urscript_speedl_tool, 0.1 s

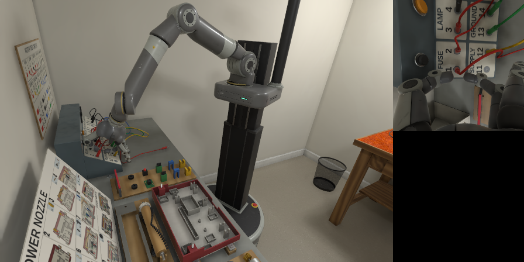R -388 491 780, -50 86 12, 82 42 39, 20, tips 0 -23 158, 30 120 161, 0 21 160, -30 122 159. Base. Camera 609, 3 43 90, 100 -6 0

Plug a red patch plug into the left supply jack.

speedl(in_tool([-0.067, 0.006, -0.085, 0.00, 0.00, 0.00]), a=5)
rq_move(220)
set_thumb([0.000, 0.000, 0.000])
set_index([0.000, 0.010, -0.004])
set_middle([0.000, 0.000, 0.000])
set_ring([0.000, 0.000, 0.000])
set_base([0.000, 0.000, 0.00])
